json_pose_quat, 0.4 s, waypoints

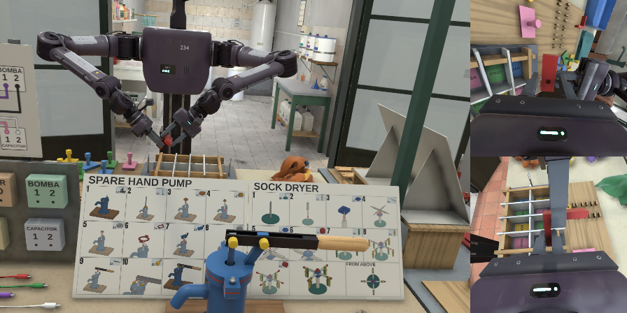R 383 -39 185, 0 71 -71, 100 0 0, 11. L 402 -7 211, -1 -70 -71, 0 -71 70, 42. Base. Camera 1819 78 664, -93 12 -34, 9 99 8
{"right": {"position": [0.383, -0.039, 0.185], "rotation": [0.271, -0.655, -0.651, -0.271], "gripper": 0.011}, "left": {"position": [0.402, -0.007, 0.211], "rotation": [0.381, 0.925, -0.002, -0.006], "gripper": 0.042}, "base": [0.000, 0.000, 0.000]}

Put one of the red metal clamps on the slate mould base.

{"right": {"gripper": 0.000}, "left": {"position": [0.401, -0.006, 0.211], "rotation": [0.381, 0.925, -0.001, -0.007], "gripper": 0.005}, "base": [0.000, 0.000, -0.001]}
